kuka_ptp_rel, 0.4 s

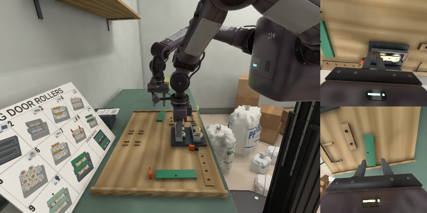R joints 112 36 -128 91 -65 17 -120, 531 -230 903, 0 0 -100, 99 -12 0, 44. L joints 117 13 -129 107 -52 16 1, 433 51 885, 0 0 -100, 1 -100 0, 14. Torso joints 708. Base. Camera 459 624 1221, 7 -93 -36, -100 -7 -4

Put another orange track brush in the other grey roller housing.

R: PTP_REL {A1 -0.03, A2 -0.05, A3 0.00, A4 -0.04, A5 0.01, A6 0.00, A7 0.01}
L: PTP_REL {A1 4.07, A2 5.32, A3 -0.68, A4 8.85, A5 -0.04, A6 -1.45, A7 -12.92}
L: GRIP(19.0)
